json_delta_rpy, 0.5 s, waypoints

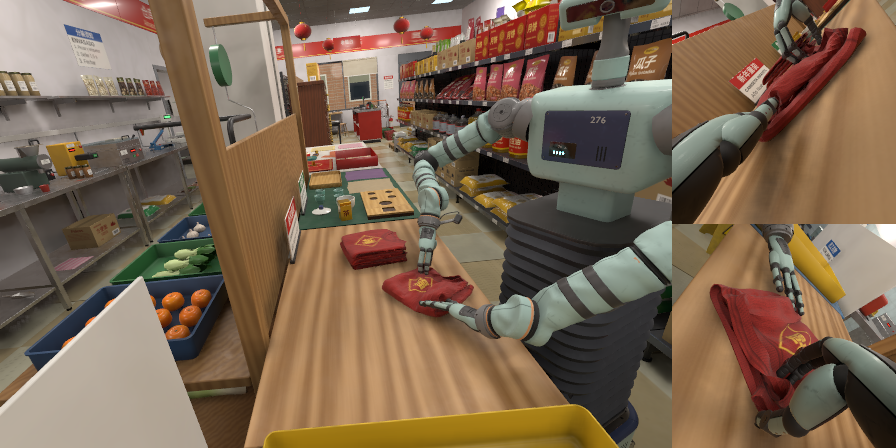R 422 -163 842, 5 0 -100, 79 62 4, 40, tips 13 13 105, 18 66 105, 3 65 105. L 518 42 798, 9 -35 -93, -24 90 -36, 24, tips 46 -87 62, 22 -118 84, 4 -129 85. Base. Camera 956 493 1333, -34 -86 -37, -91 41 -10

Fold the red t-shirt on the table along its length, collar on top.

{"right": {"position": {"x": 0.0, "y": 0.2, "z": -0.1}, "thumb": {"thumb_x": 0.0, "thumb_y": 0.1, "thumb_z": 0.0}, "index": {"index_x": -0.3, "index_y": 0.6, "index_z": 0.5}, "middle": {"middle_x": 0.0, "middle_y": -0.2, "middle_z": 0.0}}, "left": {"position": {"x": -0.2, "y": 0.9, "z": -8.2}, "grip": 0.31, "thumb": {"thumb_x": 0.1, "thumb_y": 0.1, "thumb_z": 0.0}, "index": {"index_x": 0.9, "index_y": -2.3, "index_z": -5.5}, "middle": {"middle_x": 0.0, "middle_y": 0.8, "middle_z": 0.6}}, "base": {"forward": -0.1, "left": 0.0, "turn_left": 0.0}}
